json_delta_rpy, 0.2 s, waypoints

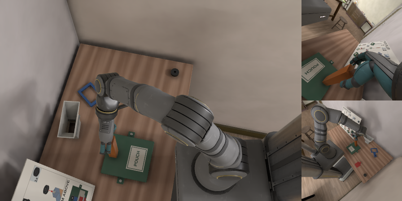R 391 -93 188, 0 0 -100, 20 98 0, 56, tips 12 4 105, 18 73 106, 3 73 105. Base. Camera 297 197 1166, -4 -40 -91, -100 1 3

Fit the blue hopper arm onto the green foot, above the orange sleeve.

{"arm": {"position": {"x": 0.1, "y": -0.3, "z": 2.0}, "grip": 0.72, "thumb": {"thumb_x": 0.1, "thumb_y": -0.4, "thumb_z": -0.2}, "index": {"index_x": 0.0, "index_y": 1.5, "index_z": 0.2}, "middle": {"middle_x": 0.1, "middle_y": 1.5, "middle_z": 0.1}}, "base": {"forward": -0.1, "left": 0.1, "turn_left": 0.0}}
